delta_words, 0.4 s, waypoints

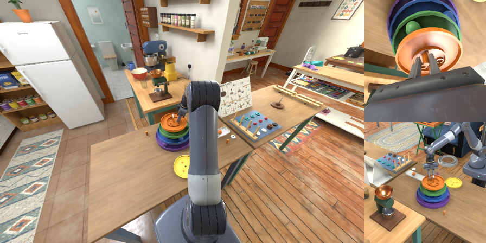R -24 559 644, -34 94 6, -21 -1 -98, 22. Base. Head -30 42. Camera 749, 0 67 74, 100 0 0

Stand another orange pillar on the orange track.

R right 3 up 13 near 1 tipaway 0 open 4 B500500500
